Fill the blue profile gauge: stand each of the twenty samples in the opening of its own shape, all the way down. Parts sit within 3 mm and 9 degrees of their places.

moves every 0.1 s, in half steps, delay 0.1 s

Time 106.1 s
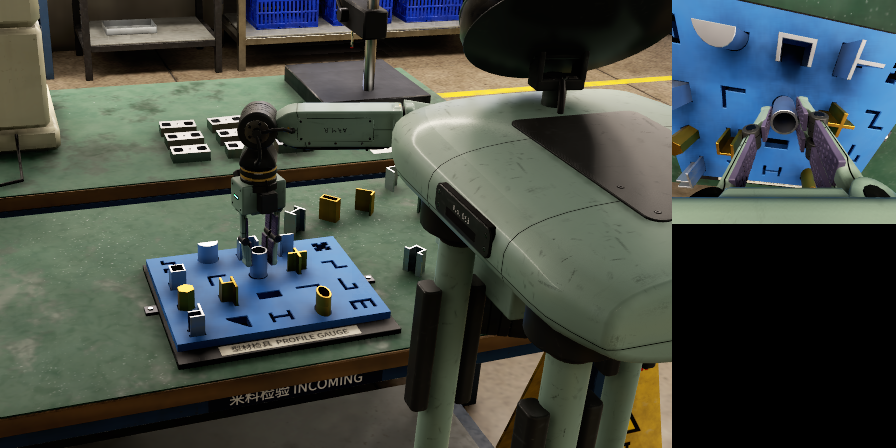C526 R472699622500600499588500548030e562636613

R501514502
R501510502
R501508502
R501508502
hold
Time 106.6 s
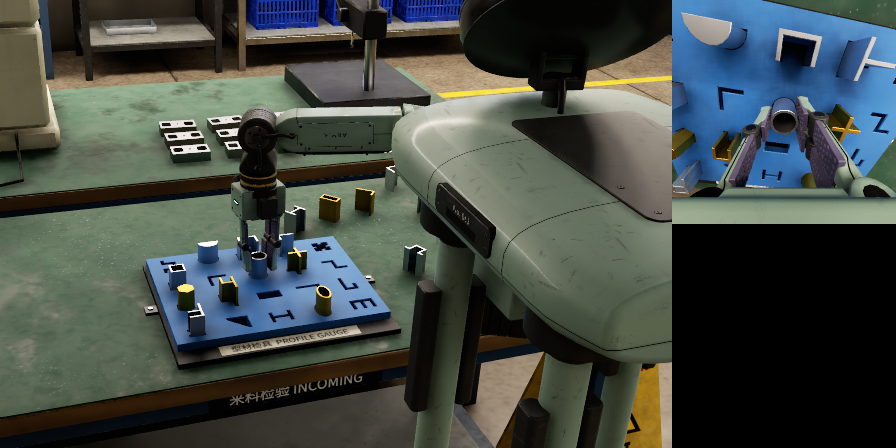C526 R472702622500600499588500548030e562637614

hold
R501500502500500500510
R501500502500500500509
hold
hold
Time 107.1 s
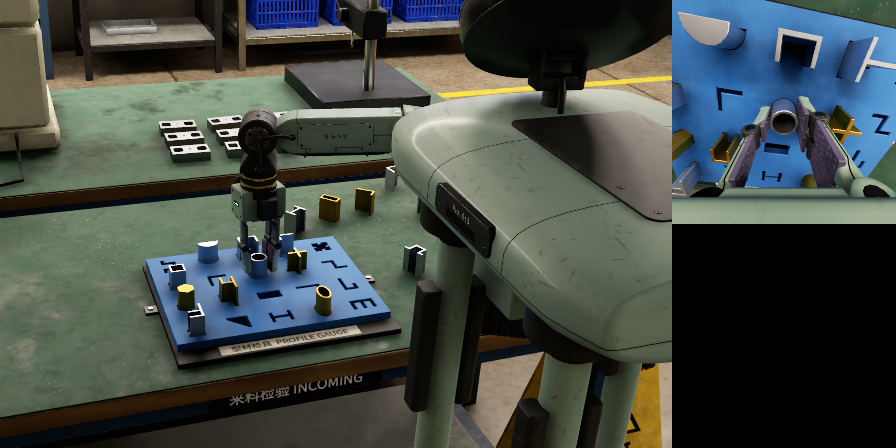C526 R472702622500600499588501548034e562638614

hold
hold
R500488500
R500476500
R504460503
R513452507500500500505
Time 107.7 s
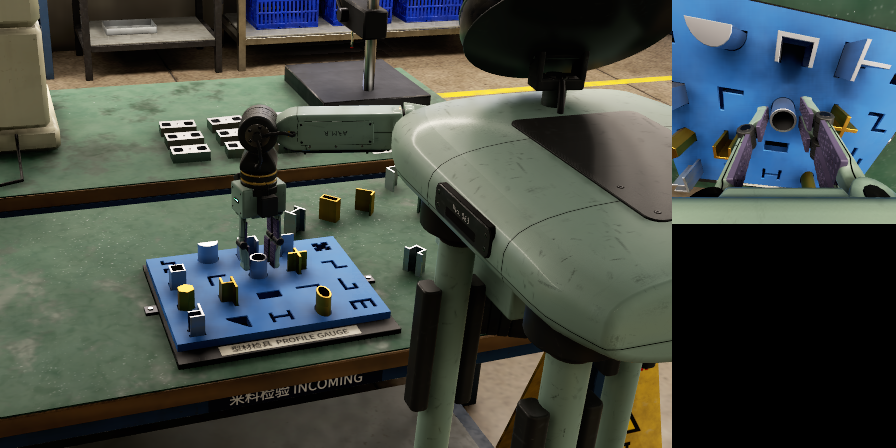C526 R472700622500600499588500548039e562636613

R537464519
R562482529e554500495
R587496543
R605500552
R614500557
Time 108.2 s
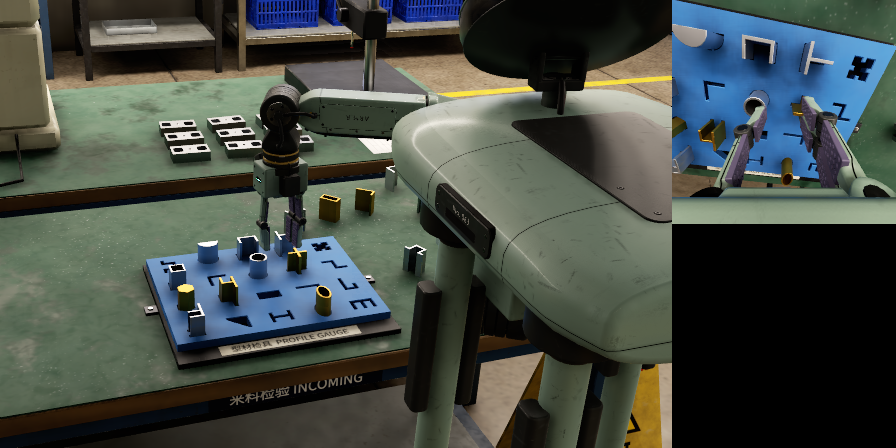C526 R484693628500600499588500548044e573634612

R615500554
R613500555
R611500556
R611500556
R611500556
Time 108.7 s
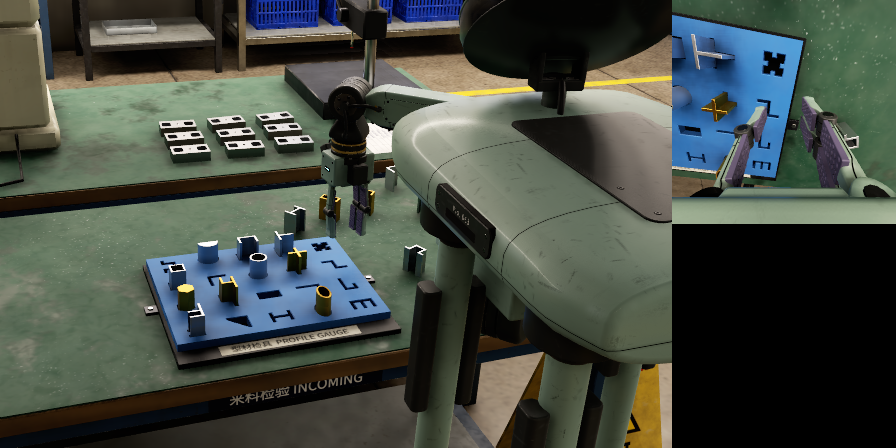C526 R514693643500600499588501548044e596636605

R614500557502500499500
R613500555
R613500555
R611500556
R612500558
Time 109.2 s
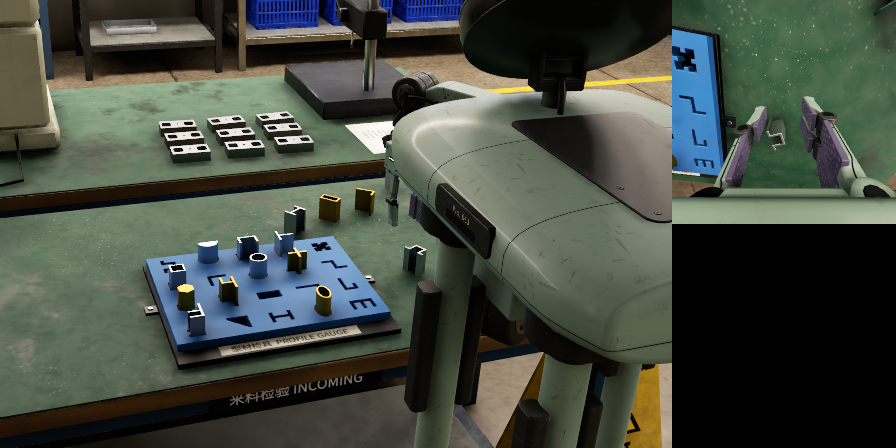C526 R544693657500600499587501548044e611638597

R614500557502498499500
R612500553
R616500556
R615502558
R609502555
